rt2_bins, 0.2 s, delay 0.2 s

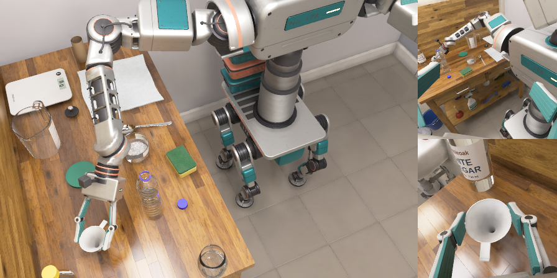R 485 -863 935, 63 -50 -59, -63 -78 -1, 70. L 400 71 1340, -45 -84 -31, -78 54 -32, 144. Camera 1026 -745 2018, -54 23 -81, 40 92 -1

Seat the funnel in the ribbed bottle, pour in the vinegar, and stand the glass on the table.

0 128 129 146 128 128 128 138 128 128 128 128 128 128 0
